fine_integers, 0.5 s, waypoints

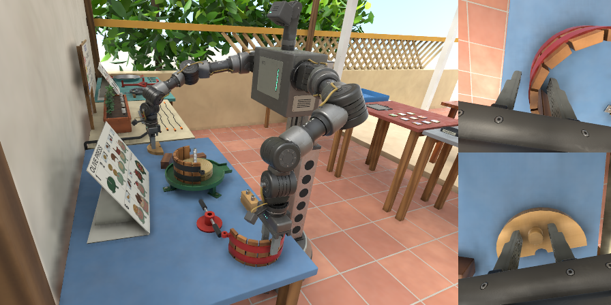R 664 -259 853, 0 0 -100, 3 -100 0, 40. L 450 647 902, 0 0 -100, 1 -100 0, 40. Base. Camera 805 1145 1471, -35 -83 -43, -93 37 5
66397,-25921,85313,31403,525,14,4010,45016,64741,90166,-31396,-107,60,4049,0,0,0

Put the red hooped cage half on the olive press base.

66370,-26029,85357,31400,524,48,10,44976,64717,89419,-31398,-107,11,49,0,0,-3
